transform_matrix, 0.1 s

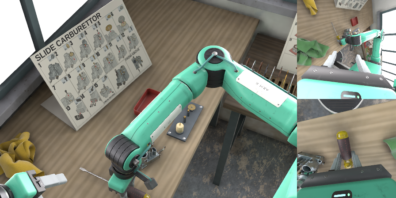R 511 67 32, 0 0 -100, -18 98 0, 33. L 521 280 355, -1 -70 -71, -38 -66 65, 64. Base. Camera 139 433 1053, 40 -51 -76, -79 -61 -1
right matrix: -0.983 -0.182 0.003 0.511 -0.182 0.983 -0.004 0.067 -0.002 -0.005 -1.000 0.032; gripper: 0.033
left matrix: 0.924 -0.381 -0.005 0.521 -0.275 -0.657 -0.702 0.280 0.265 0.651 -0.712 0.355; gripper: 0.064
base: 0.000 0.000 0.000

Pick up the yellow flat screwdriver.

right matrix: -0.983 -0.182 0.002 0.511 -0.182 0.983 -0.004 0.067 -0.001 -0.004 -1.000 0.058; gripper: 0.000
left matrix: 0.924 -0.382 -0.005 0.520 -0.275 -0.657 -0.702 0.280 0.265 0.651 -0.712 0.355
